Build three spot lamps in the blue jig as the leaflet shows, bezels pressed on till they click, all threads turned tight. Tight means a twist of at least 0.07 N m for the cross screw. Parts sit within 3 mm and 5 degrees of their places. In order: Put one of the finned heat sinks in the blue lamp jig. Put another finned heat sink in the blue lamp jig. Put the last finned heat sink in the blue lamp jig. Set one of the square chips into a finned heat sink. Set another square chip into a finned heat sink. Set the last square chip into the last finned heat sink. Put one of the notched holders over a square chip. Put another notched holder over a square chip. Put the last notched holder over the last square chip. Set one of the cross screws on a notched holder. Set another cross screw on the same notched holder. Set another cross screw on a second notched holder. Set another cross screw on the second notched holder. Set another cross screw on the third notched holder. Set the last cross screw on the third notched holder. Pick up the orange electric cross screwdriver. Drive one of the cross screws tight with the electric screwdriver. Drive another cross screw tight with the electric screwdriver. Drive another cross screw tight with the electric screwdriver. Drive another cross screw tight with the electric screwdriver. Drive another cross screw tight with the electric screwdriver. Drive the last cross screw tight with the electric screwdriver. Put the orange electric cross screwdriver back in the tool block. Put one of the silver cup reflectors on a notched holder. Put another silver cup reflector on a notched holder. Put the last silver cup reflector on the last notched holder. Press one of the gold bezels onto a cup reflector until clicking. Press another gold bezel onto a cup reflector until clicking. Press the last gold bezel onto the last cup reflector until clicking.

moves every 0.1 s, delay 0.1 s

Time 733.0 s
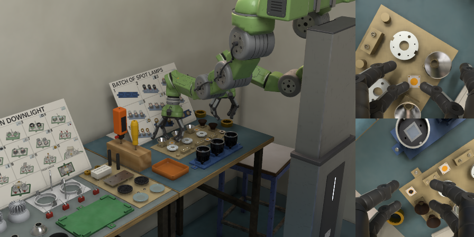C523 R551719775500600500403500476046t518469646i518531646m482531646r482469646e615666732 L493739758494597475403500523097t518577646i518464646m482484646r482516646e531660706

L500505499
L500502499
hold
hold
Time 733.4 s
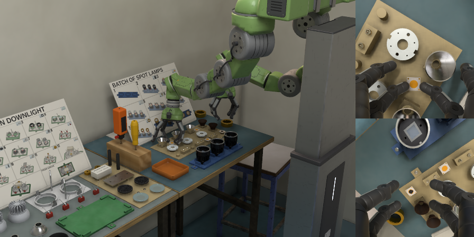C523 R551719775500600500403500476046t518469646i518531646m482531646r482469646e615666732 L493742758494597475403500523097t518578645i518464646m482484646r482516646e530659707

hold
Lm500509497r500491497
hold
L501500498
hold
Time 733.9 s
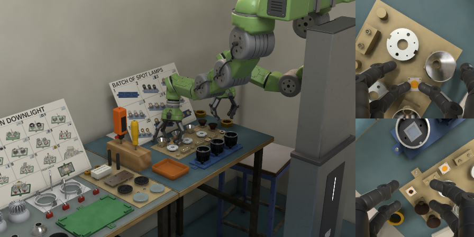C523 R551719775500600500403500476046t518469646i518531646m482531646r482469646e615666732 L493742758494597475403500523097t518578645i518464646m482486645r482514645e530659707

hold
hold
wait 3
L501494499t500501500m500505498r500495498
L502487498500499500500
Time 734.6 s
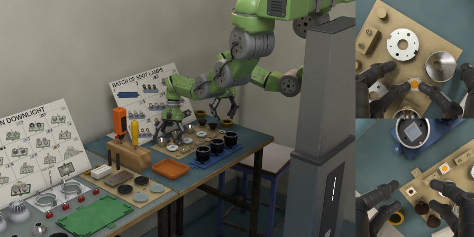C523 R551719775500600500403500476046t518469646i518531646m482531646r482469646e615666732 L493742757494597475403500523097t518578645i518464646m482486645r482514646e531660707

L505476493500496500500
L510468486500491500500
L519468477500484500500
L526473468499478499500
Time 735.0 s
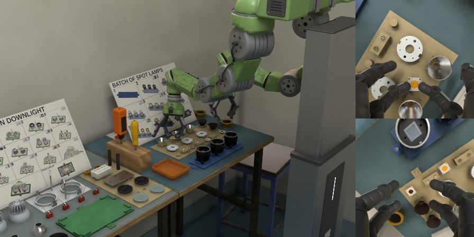C523 R551719775500600500403500476046t518469646i518531646m482531646r482469646e615666732 L495733755495597475401499517099t518579645i518464646m482486645r482514646e533663702

L531482461499474499500
L533489458499471499500
L535494456499470499500
L535495456498469499500
